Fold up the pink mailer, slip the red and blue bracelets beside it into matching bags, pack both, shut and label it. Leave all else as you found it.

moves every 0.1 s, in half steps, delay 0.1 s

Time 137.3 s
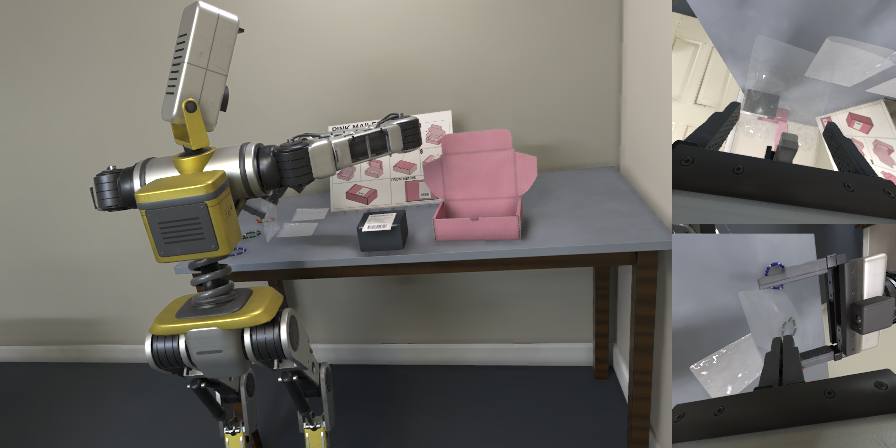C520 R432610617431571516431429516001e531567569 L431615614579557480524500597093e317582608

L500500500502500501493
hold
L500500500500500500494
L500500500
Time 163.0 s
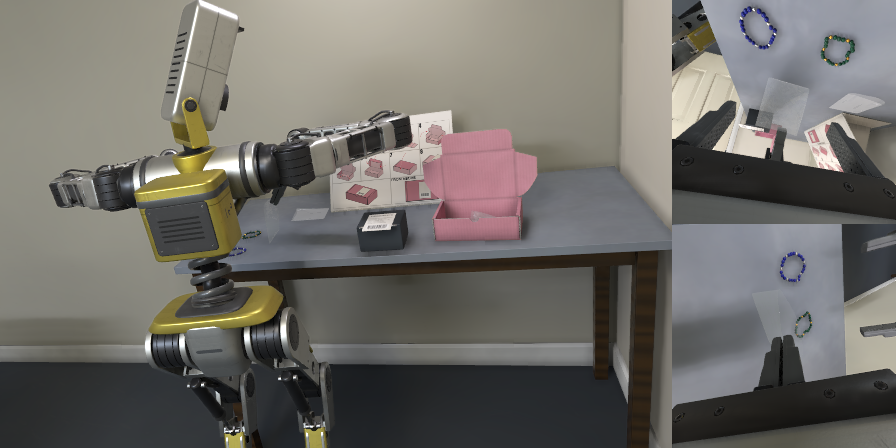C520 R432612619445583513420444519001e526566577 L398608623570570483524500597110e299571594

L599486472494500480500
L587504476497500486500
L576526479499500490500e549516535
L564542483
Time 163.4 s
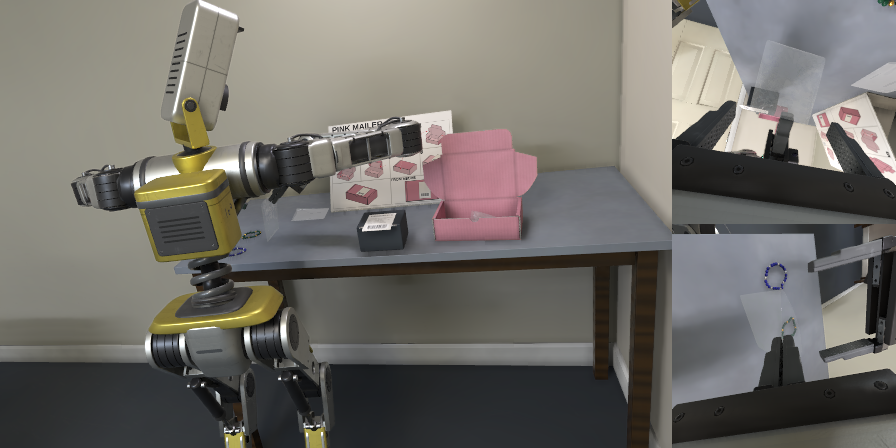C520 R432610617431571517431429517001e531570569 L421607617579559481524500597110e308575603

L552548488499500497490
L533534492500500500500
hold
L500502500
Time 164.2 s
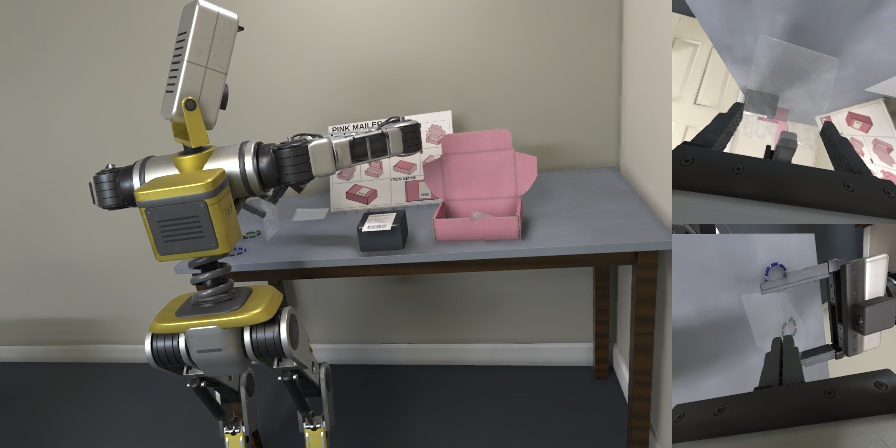C520 R432610617431571516431430517001e531569569 L431615614580557480524500597084e317579608

L500500500500500500495
hold
L500500500500500500494
hold
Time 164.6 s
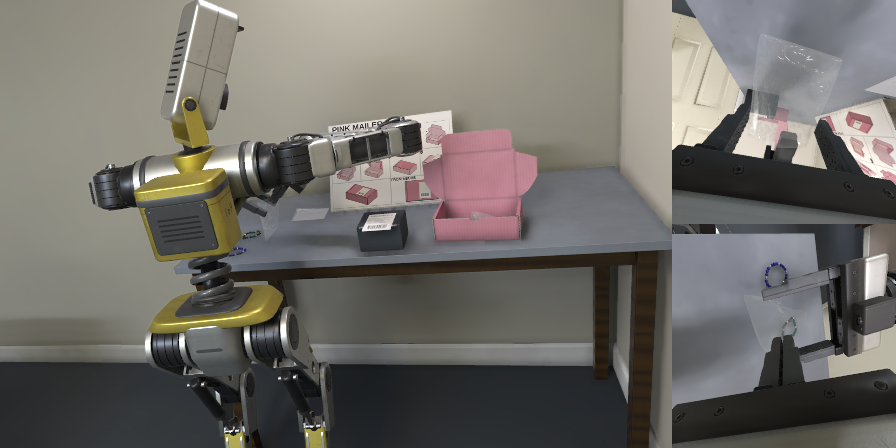C520 R432610617431571516431430517001e531569569 L431615614580557481524500597073e317579608

L500500500500500500537
hold
hold
hold
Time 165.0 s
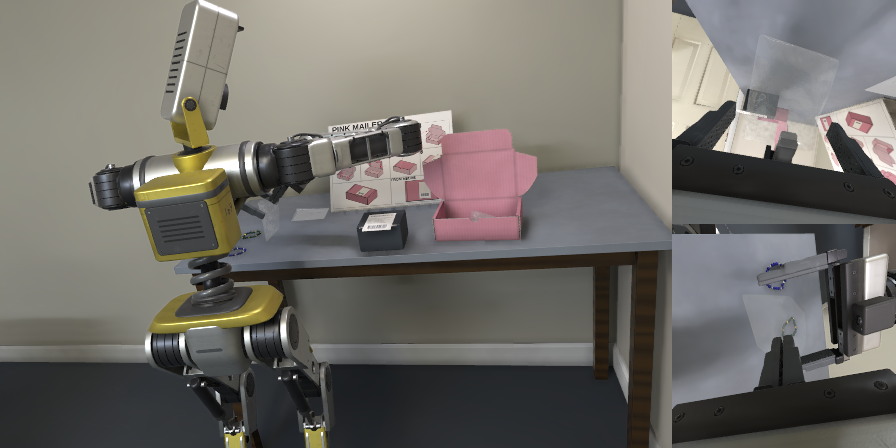C520 R432610617431571516431430517001e531569569 L431615614580557481524500597110e317579608

L498496499
L475474506
L445448513501498503460
L428460507507498519460
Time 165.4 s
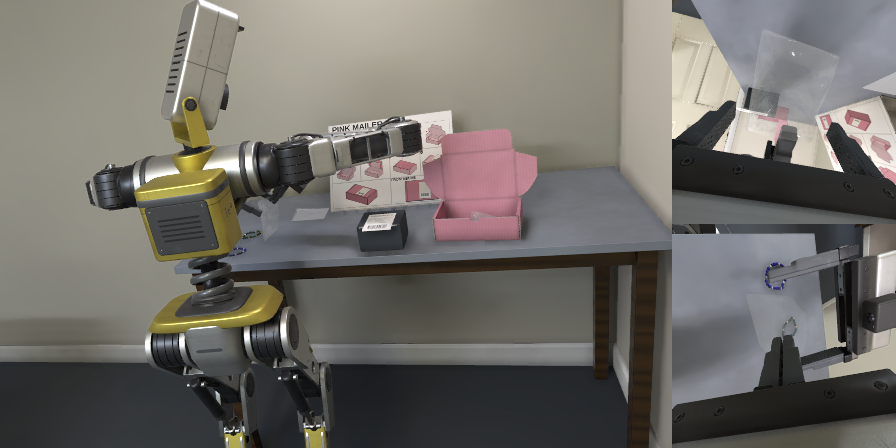C520 R432610617431571516431430517001e531569569 L427612615579558481524500597110e315578608

L428492495516498538460e471438487
R502500501 L437524484523496554476e493430503
L442542480526494561500
L443550479527494563500
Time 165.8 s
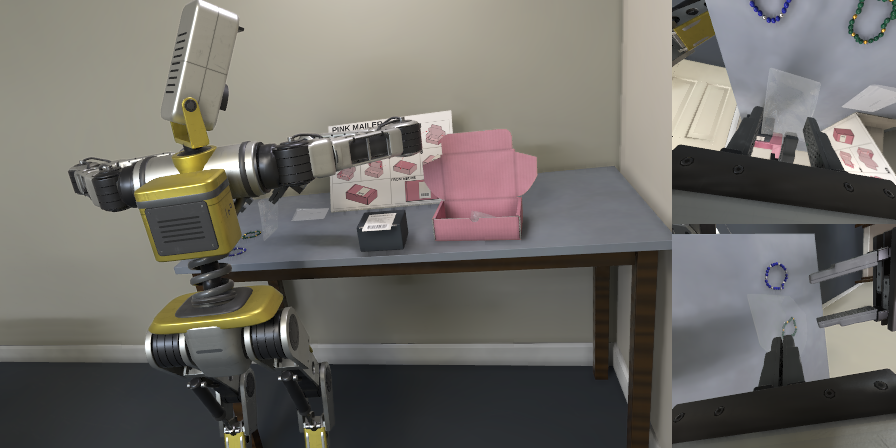C520 R432610617431571516431430517001e531570569 L413611614559580491522494597050e309567604

L442548480528494564500
L443546479527494566500
L446542481527494563500e581458540
L463526487517496541500
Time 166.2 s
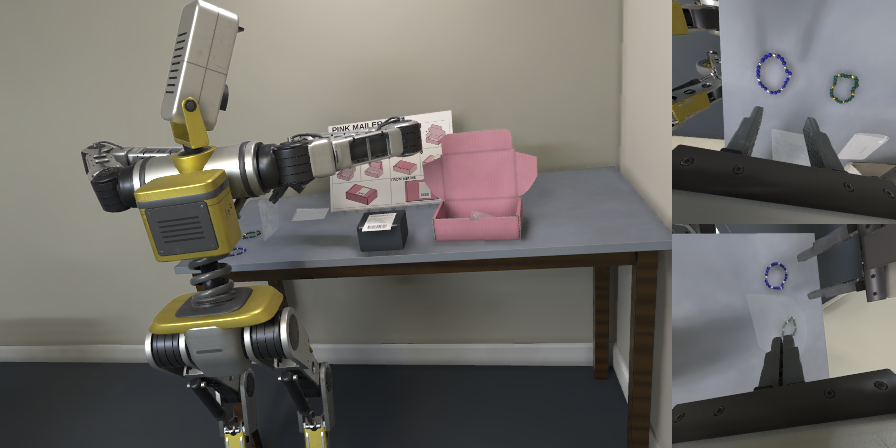C520 R432610617432571516431430517001e531570569 L402620610522597509522486597050e318557610

L486508496507498516500
hold
L500500500
L504504498497502501509
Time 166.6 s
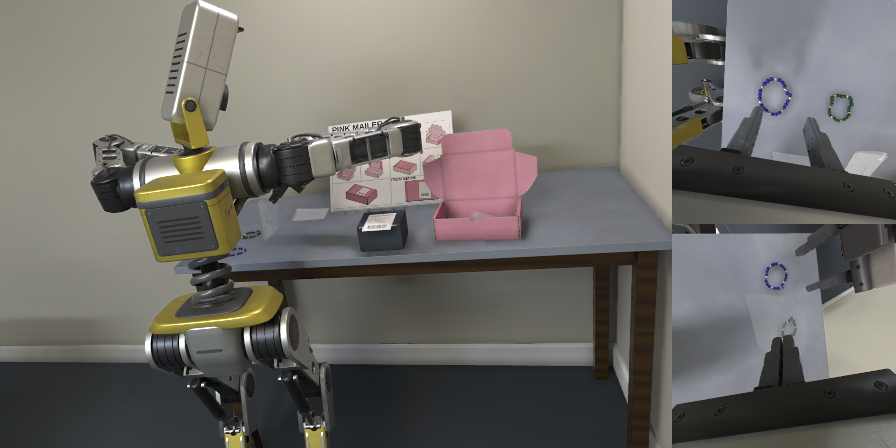C520 R432610617431571516431430517001e531570569 L397623608504598517523483596050e326553614

L517526492488512504500
L533552485477524507500
L532568487477526507500
L522568490482518506500
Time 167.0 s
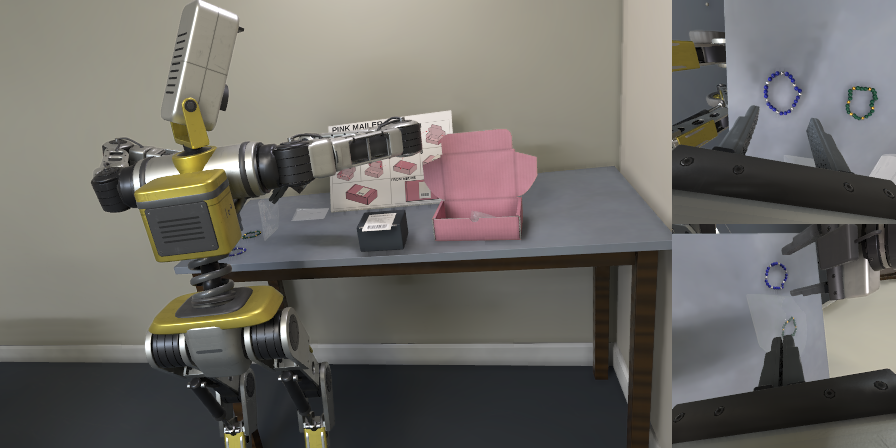C520 R432610617432571516431430517001e531570569 L401629607502600508532491594059e331557616

L511558493492510502500
L504544498
L500526500500500500500
L500510500500500500460
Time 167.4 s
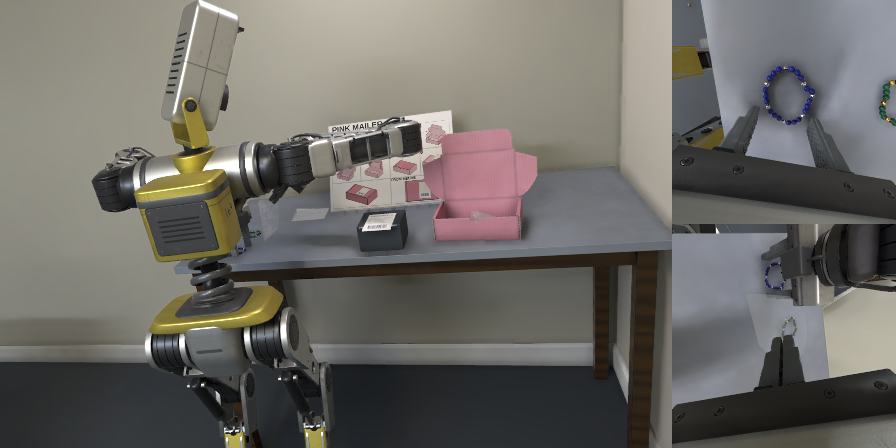C520 R432610617432571516431430517001e531570569 L404642605500600500540500591059e336565618

L500500500500500500460
L500500500500500500460
L499500502500498500481
hold
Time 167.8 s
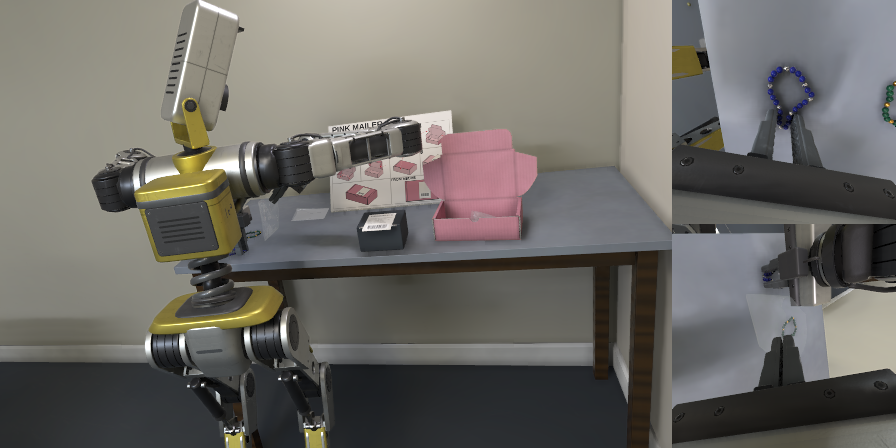C520 R432610617431571516431430517001e531570569 L404643605500600500540500592019e336566618

L500500500500500500500
hold
hold
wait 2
L500494500
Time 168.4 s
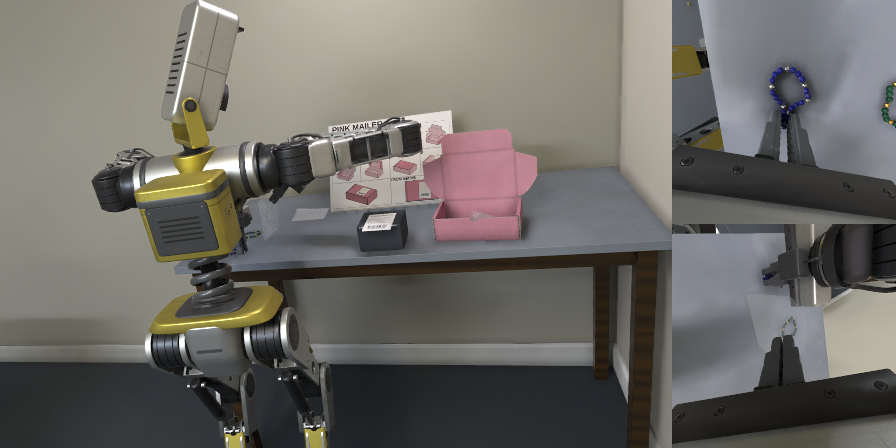C520 R432610617431571516431430517001e531570569 L404643605500600500540500592010e336566618

L500458500e494468499
L500414500e489444495
L502390501499500497500e480438490
L504388505497498493500e476444485
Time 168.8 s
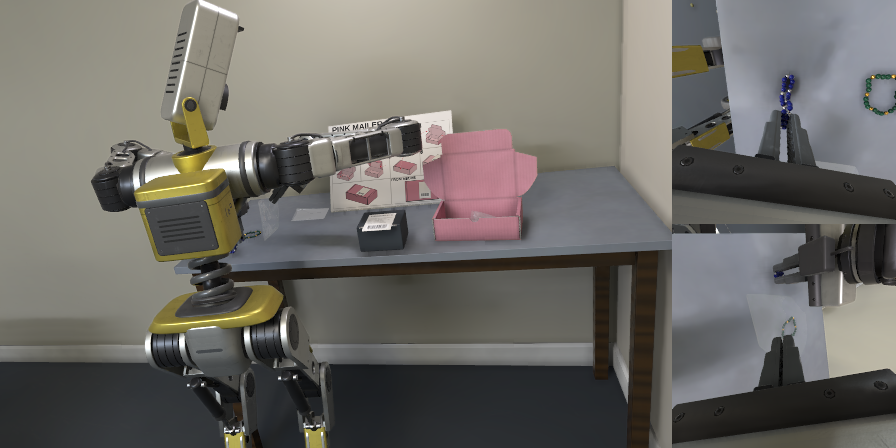C520 R432610617431571516431430517001e531569569 L404631605500600500540500592009e335560618

L509388512493494484500
L516388519489492472500
L523390528486488458500
L528392534482484449500
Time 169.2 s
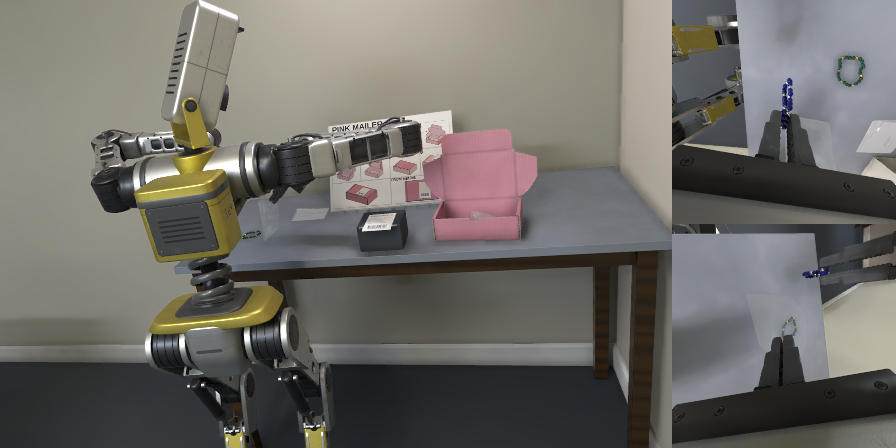C520 R432610617431571516431430517001e531570569 L406607608516599495536499593009e327551613

L535396535481484446500e447512475
L544404532483486447500e464510482
R500500500 L552436518488490462500
L555472503494494480500
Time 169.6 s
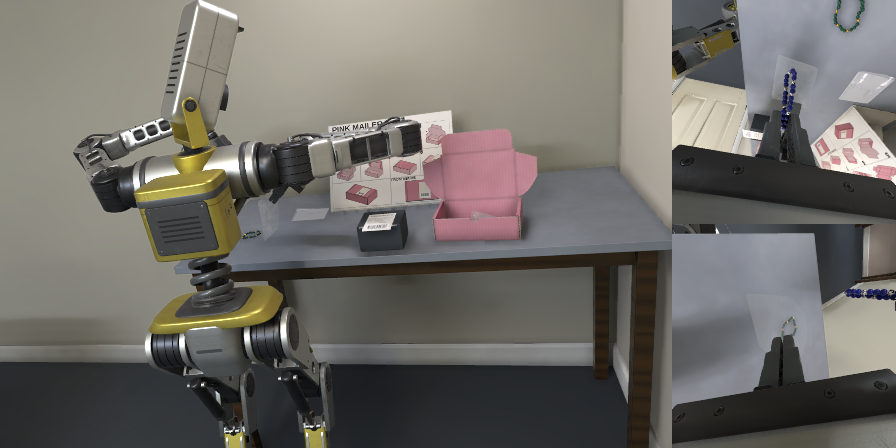C520 R432610617431571516431430517001e531570569 L413588614548587487526500596009e317552609

L556498492
L554506489
L534506490
L514502497
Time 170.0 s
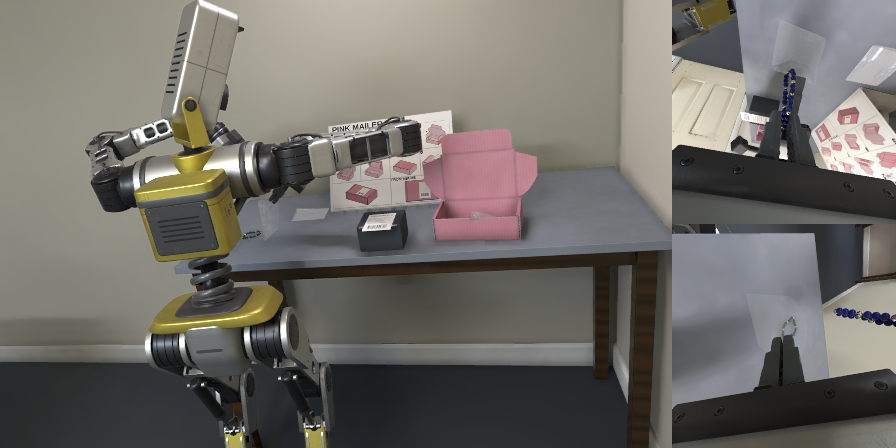C520 R432610617431571516431430517001e531570569 L425585613555582486524500597009e323552612

hold
hold
hold
hold
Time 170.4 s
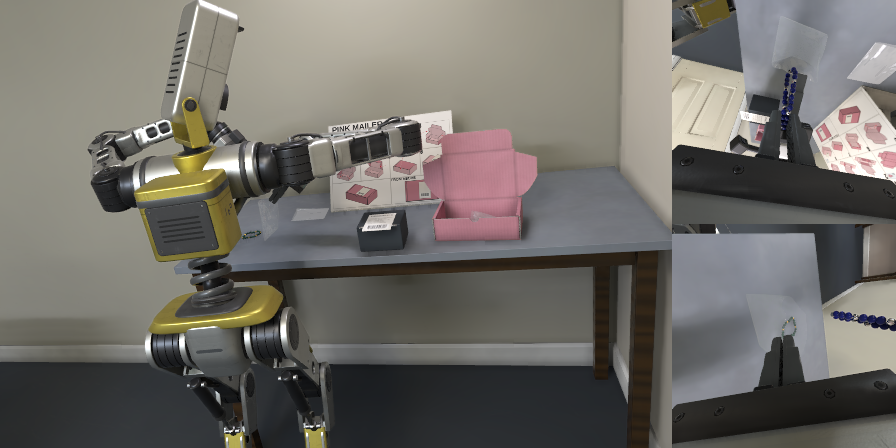C520 R432610617431571516431430517001e531570569 L426585613556582486524500597009e325552613

hold
hold
hold
hold
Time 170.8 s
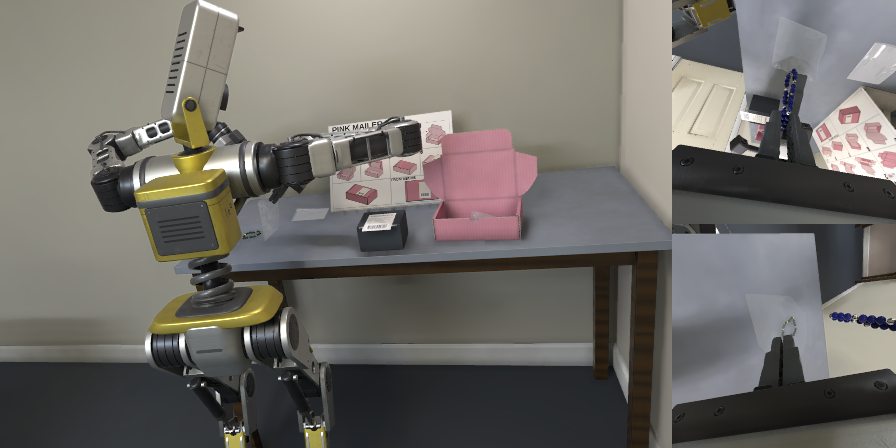C520 R432610617431571516431430517001e531570569 L426585613556582486524500597009e325552613

hold
hold
hold
hold
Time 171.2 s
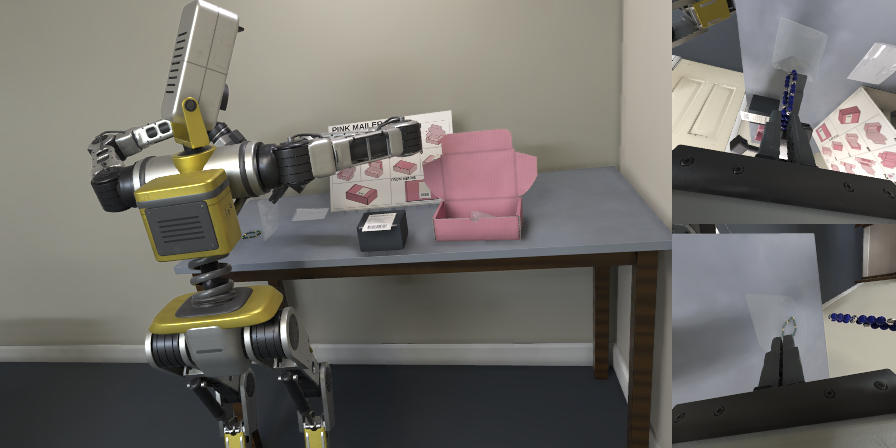C520 R432610617431571516431430517001e531570569 L426585613556582486524500597009e325552613

hold
hold
hold
hold
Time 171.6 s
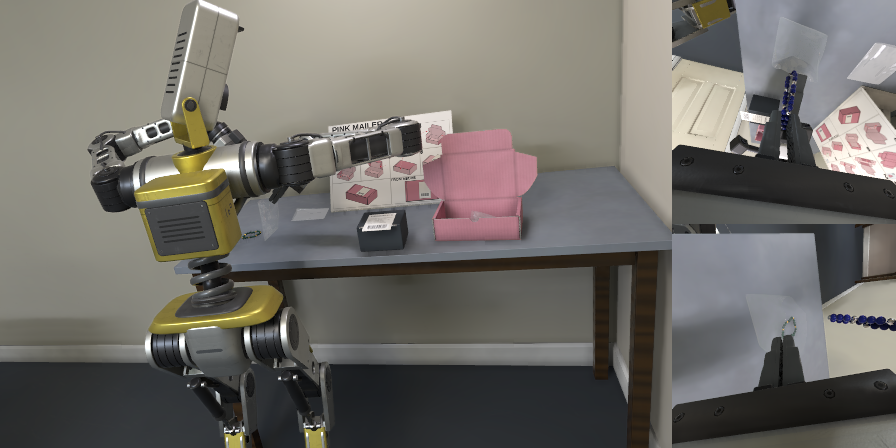C520 R432610617431571516431430517001e531570569 L426585613556582486524500597009e325552613

hold
hold
hold
hold
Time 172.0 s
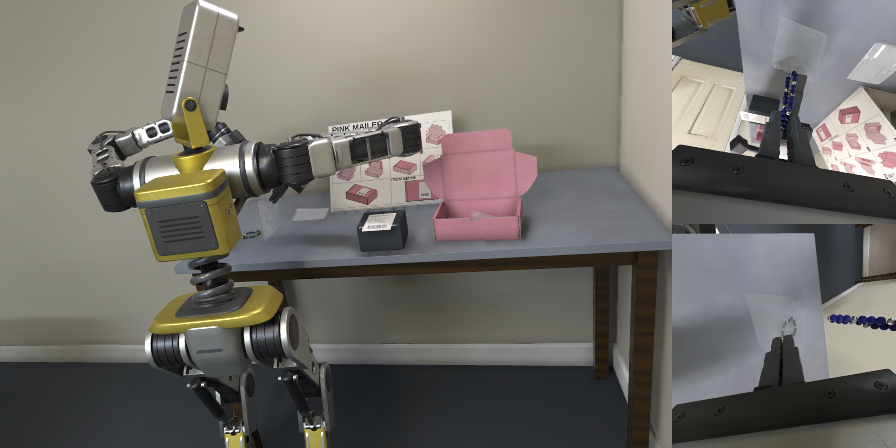C520 R432610617431571516431430517001e531570569 L426585613556582486524500597009e325552613

hold
hold
hold
hold
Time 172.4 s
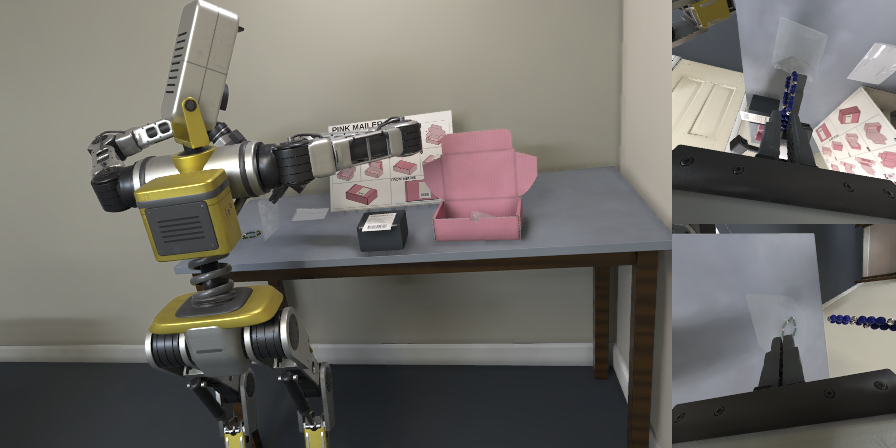C520 R432610617431571516431430517001e531570569 L426585613556582486524500597009e325552613

hold
hold
hold
hold
